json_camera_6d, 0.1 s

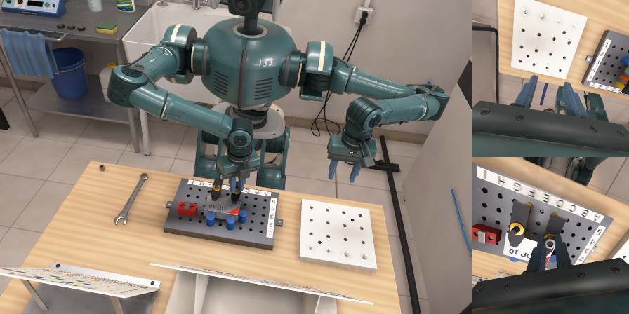R 2 89 1065, -5 73 68, 92 -24 32, 16. L 285 51 971, -5 73 68, -99 -14 7, 46. Base. Camera 874, 5 -73 -68
{"right": {"position": [0.002, 0.089, 1.065], "rotation": [-0.399, -0.639, 0.658, 0.916, -0.238, 0.324], "gripper": 0.016}, "left": {"position": [0.285, 0.051, 0.971], "rotation": [-0.146, 0.672, -0.726, -0.988, -0.137, 0.073], "gripper": 0.046}, "base": [0.000, 0.000, 0.000]}

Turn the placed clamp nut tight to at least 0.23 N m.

{"right": {"position": [0.002, 0.088, 1.065], "rotation": [0.078, -0.677, 0.732, 0.996, 0.092, -0.021], "gripper": 0.000}, "left": {"position": [0.285, 0.050, 0.971], "rotation": [-0.146, 0.672, -0.726, -0.988, -0.136, 0.073], "gripper": 0.046}, "base": [0.000, 0.000, 0.000]}
